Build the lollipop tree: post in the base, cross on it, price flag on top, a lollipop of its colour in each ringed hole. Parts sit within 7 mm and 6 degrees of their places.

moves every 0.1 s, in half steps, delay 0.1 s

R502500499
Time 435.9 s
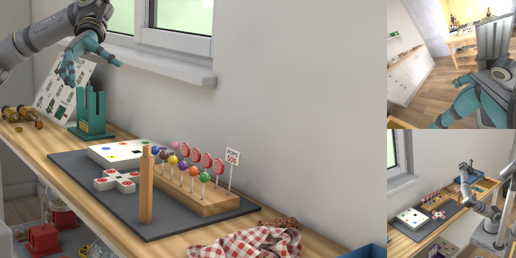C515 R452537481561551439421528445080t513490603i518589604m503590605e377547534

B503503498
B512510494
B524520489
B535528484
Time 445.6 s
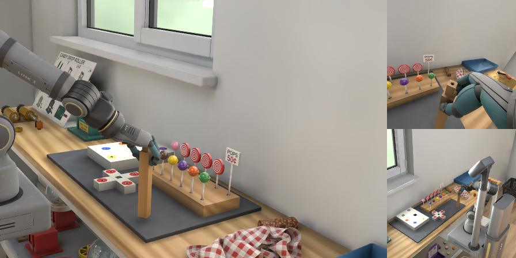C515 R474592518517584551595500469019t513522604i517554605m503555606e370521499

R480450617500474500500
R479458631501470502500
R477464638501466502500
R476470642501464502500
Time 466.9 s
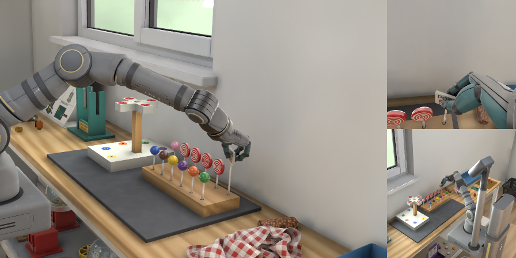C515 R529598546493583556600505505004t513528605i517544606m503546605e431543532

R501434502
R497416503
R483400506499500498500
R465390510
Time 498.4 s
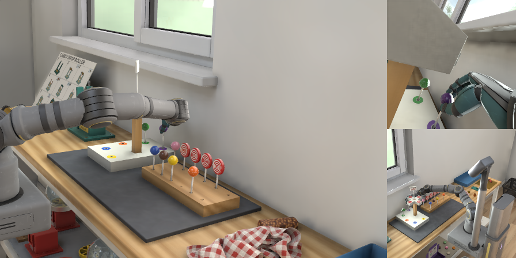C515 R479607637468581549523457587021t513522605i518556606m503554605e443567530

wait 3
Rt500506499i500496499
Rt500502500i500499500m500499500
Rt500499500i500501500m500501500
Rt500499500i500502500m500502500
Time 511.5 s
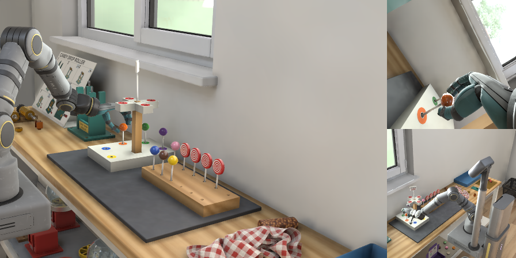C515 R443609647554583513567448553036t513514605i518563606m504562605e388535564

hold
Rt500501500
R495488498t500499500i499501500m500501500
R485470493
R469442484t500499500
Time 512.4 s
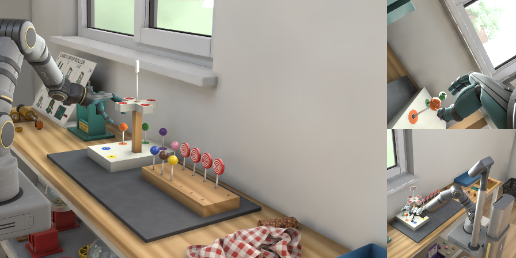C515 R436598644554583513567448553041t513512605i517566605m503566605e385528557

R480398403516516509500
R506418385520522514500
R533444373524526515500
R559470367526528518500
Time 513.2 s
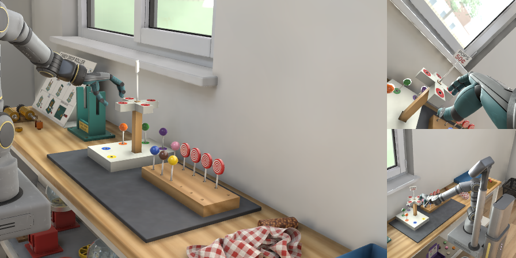C515 R441578610546586521583450525041t513512605i517566605m503566605e381517523

R602556398528530520500
R603566408526528518500
R603578419525526517500
R592582437522522513500
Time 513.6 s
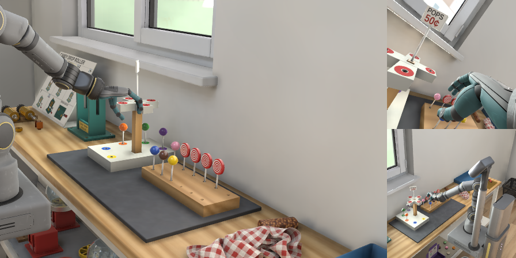C515 R457586594541587528590457503041t513512605i517566605m503566605e382517519

R574580459516516509500
R551562477511512507500
R530538489
hold
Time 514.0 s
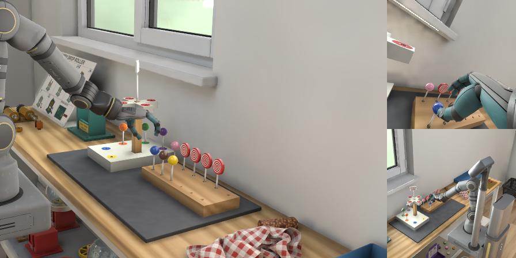C515 R470599586538586533592463490041t513512605i517566605m503566605e387518528

hold
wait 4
R501500502
hold
hold
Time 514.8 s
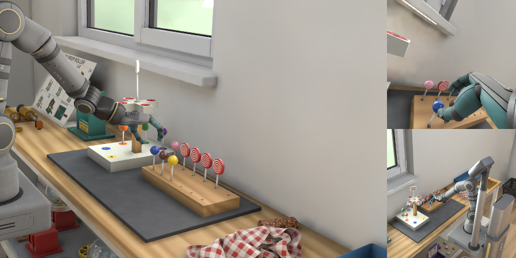C515 R471601585538586533592464488041t513512605i517566605m503566605e388518530

hold
hold
R505514502500504500500
R510526505501506502500
R513536508499506503500
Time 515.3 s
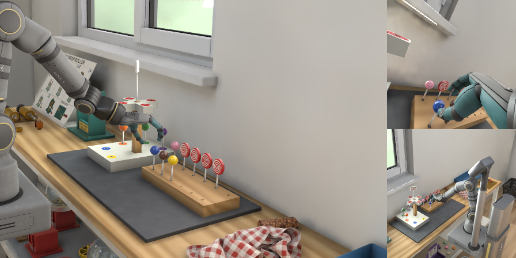C515 R472601586538586533592464487041t513512605i517566605m503566605e389518530

R515536507
R515534507
R513530506500502500500
R510522505
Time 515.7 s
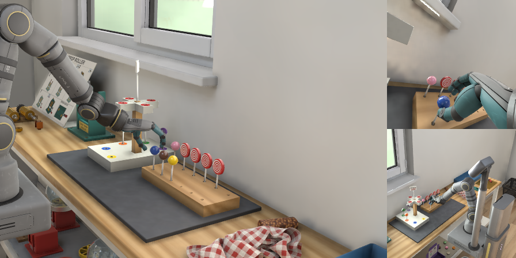C515 R474607587538587531592465485041t513512605i517566605m503566605e392520536

hold
hold
Rt500503500i500498500m500497500
Rt500505500i500495500m500495500
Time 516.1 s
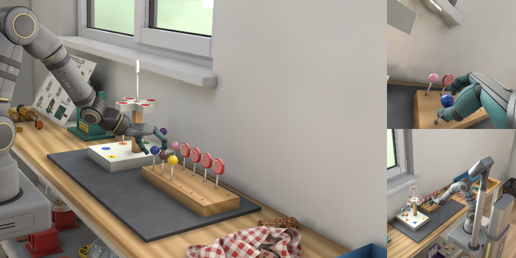C515 R475610587538587531592465484041t513512605i517566605m503566605e393521539

Rt500505500m500495500
Rt500505500i500496500m500495500
Rt500505500i500496500m500495500
Rt500504500i500496500m500495500
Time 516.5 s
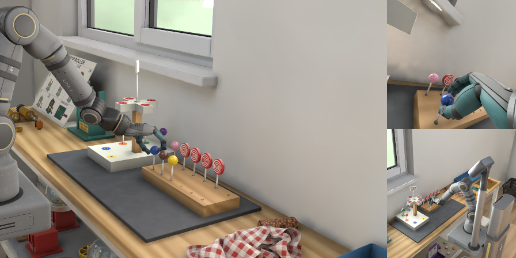C515 R475610587539587531592465484030t513518605i517561605m504560605e393521539

Rt500505500i500496500m500495500
Rt500505500i500496500m500495500
Rt500501500i500496500m500497500
Ri500496500m500500499
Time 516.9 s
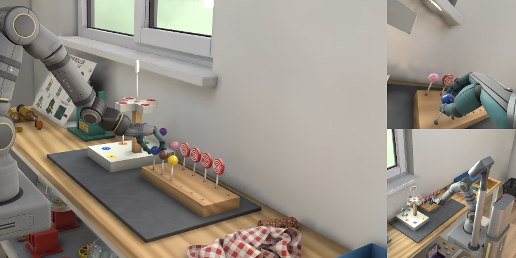C515 R475610587539587531592465484022t513521605i517556605m503555606e393521539

Rt500505499i500499500m500498499
Rt501510498i500498499m500497499
R500496500t501509498
R502478499t500506498i500498499
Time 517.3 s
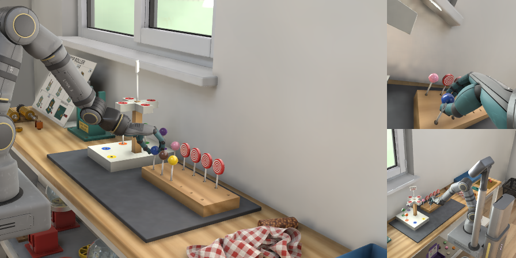C515 R475610587538587531592465484021t513522605i517556605m503555605e393521539

R501456502t500505499
R493440505
R479432512
R450426522
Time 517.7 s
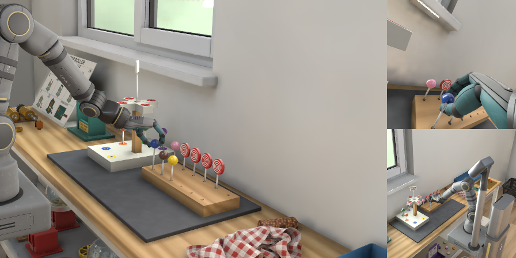C515 R474603588539587531592465484021t513522605i517556605m503555606e391520536

R423422534
R401422544
R388424550500498500500
R385428558500490500500t500507499
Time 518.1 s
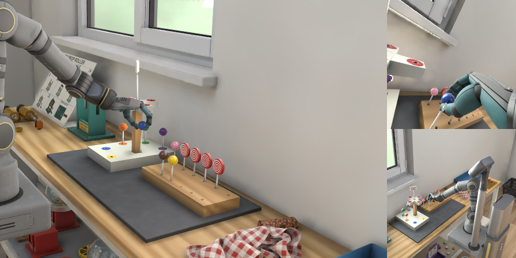C515 R462591593539587532592464484021t513522605i517556605m503555606e385517527

R383432565502482499500t500507498i500497499
R386442573502472499500t500508498
R389452582504464499500
R401472591503460497500m500496499
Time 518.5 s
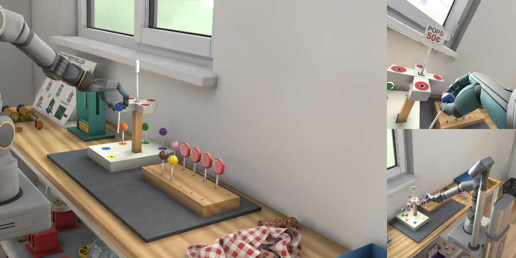C515 R443580604536586536593464493020t513523604i518556605m503555606e381517520

R416494598503458497500
R443528601503458497500
R468560596506462498500
R493590581504468499500
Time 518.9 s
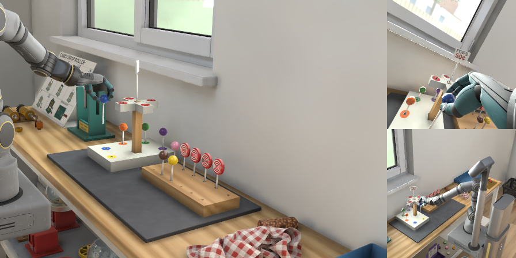C515 R430580620529585545591462514020t513523604i518556605m503555606e381517522

R509608561504476499500
R513604538e513520584
R511586519
R506554506
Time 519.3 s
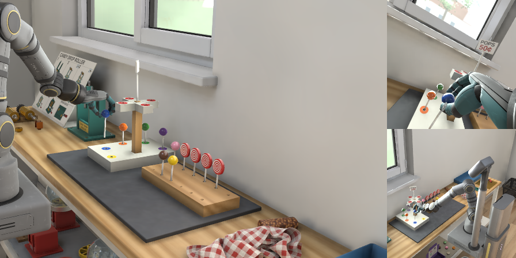C515 R430596630524584549589461524020t513523604i518556605m503555606e384519536

R504526501
hold
hold
hold
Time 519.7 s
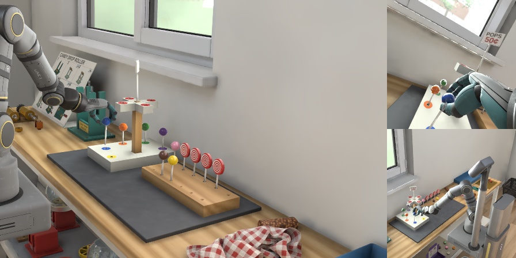C515 R431601631523584550588460525020t513523604i518556605m503555606e384521542

hold
hold
hold
R503498497
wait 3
R502500499
hold
R502500499498500501500
R501504502492500496500
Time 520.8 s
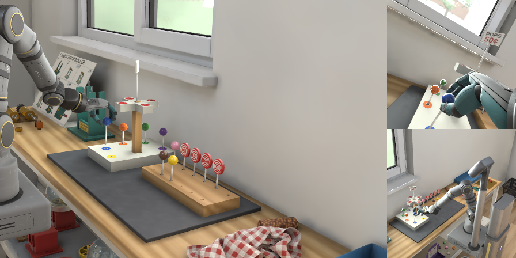C515 R431601630523584550588460525020t513523604i518556605m503555606e384521541

R497510503487500492500
R498514505486500490500
R498516505488500491500
R499520503492500494500
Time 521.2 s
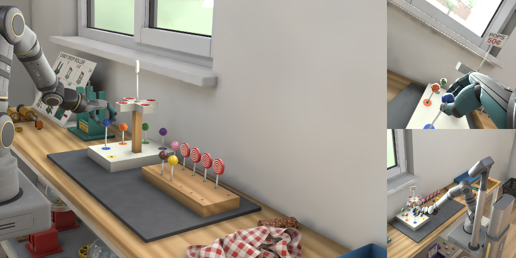C515 R431602631526585545587459527020t513523604i518556605m503555606e384521543

R500524500
R500530500
R502534499
R502528499
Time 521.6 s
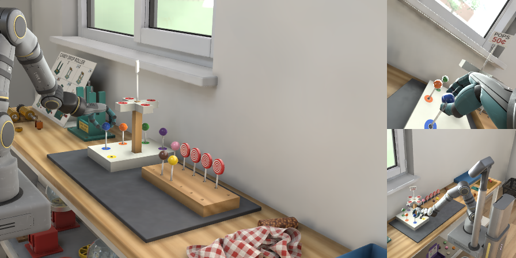C515 R431606631528586542586458528020t513523604i518556605m503555606e384523546

Rt499507499m501495498
hold
hold
hold
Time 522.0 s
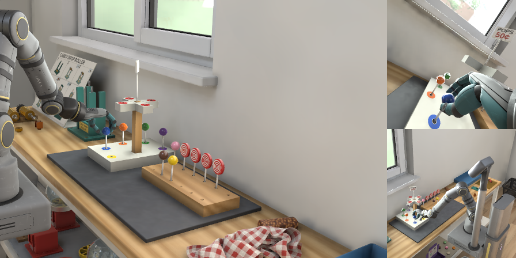C515 R431609631528586542586458528020t513522605i518556605m504555606e384524549

hold
Rt500505499i500498500m500497499
Rt500502500i500499500m500499500
Rt500499500i500501500m500501500
Rt500499500i500501500m500501500
Rt500498500i500502500m500502500
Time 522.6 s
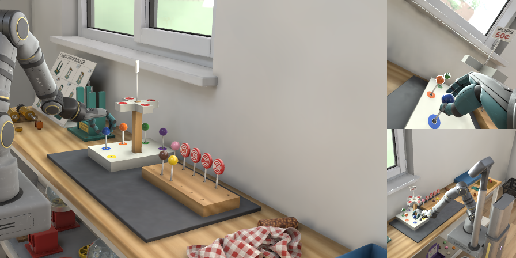C515 R431609631528586542586458528022t513521605i518556605m504556606e384524549

Rt500497500i500503500m500503500
Rt500494500i500506500m500507500
Rt500493499i500508500m500508499
Ri500505500
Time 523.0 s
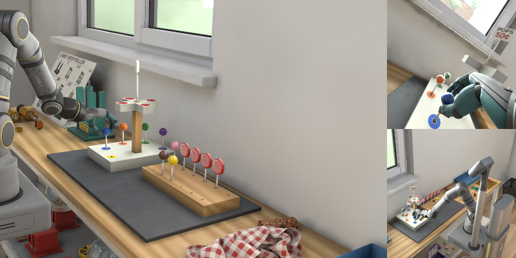C515 R431609631528586542586458528031t513517605i518561605m504561606e384524549

hold
Rt500499500m500501500
hold
R499496498t500499500i500501500m500501500
R493480492
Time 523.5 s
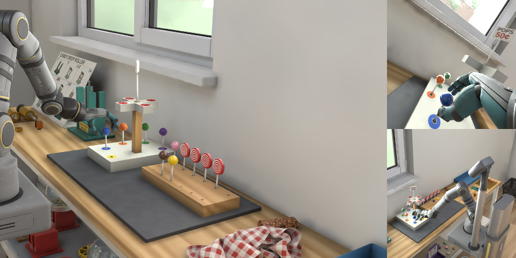C515 R431609631528586542586458528039t513513604i518565605m504565605e384524549

R486458484
R478434469503506501500
R474418456503512503500
R478416433504520505500
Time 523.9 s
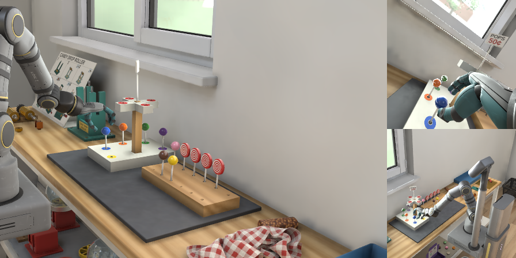C515 R428602628529586542587458527041t513512604i518565605m504566605e383522544

R489420415504526505500
R507438395505532507500
R531456385505538509500
R555474381505542509500
